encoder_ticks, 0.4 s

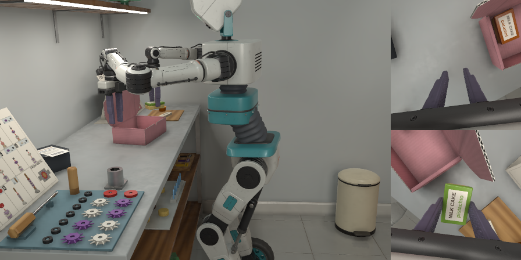R joints 90 39 -85 93 90 -94 5, 498 -193 125, 1 0 -100, 75 -66 0, 58. L joints 83 50 -73 98 87 -103 32, 476 264 144, 0 0 -100, -26 -96 0, 35. Torso joints 334. Base. Camera -322 1683 512, 30 -92 -25, -95 -30 -3
3067,2495,1082,3105,3069,973,2104,58,2996,2616,1218,3167,3043,881,2414,35,334,0,0,2048

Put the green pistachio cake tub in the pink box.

3065,2342,1083,3051,3065,972,2485,55,2991,2618,1216,3169,3039,888,2414,35,339,0,0,2048
